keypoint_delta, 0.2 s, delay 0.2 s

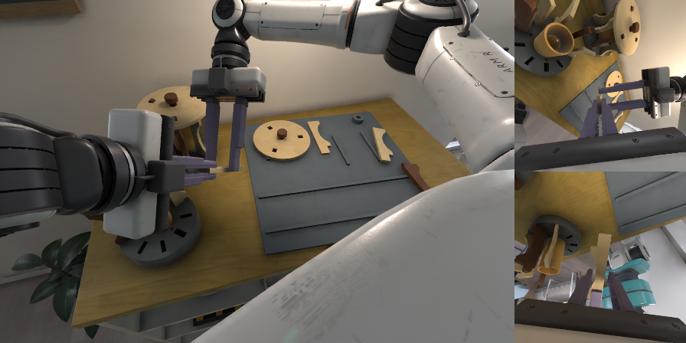R -65 323 289, -9 68 -73, 94 -18 -28, 37. L -83 298 253, 31 71 63, 9 -68 72, 7. Base. Head -32 50. Camera 534, 0 77 64, 100 0 0

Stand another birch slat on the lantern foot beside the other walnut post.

R520494532501508507502511510 L496499499496509492498498501 B500500500
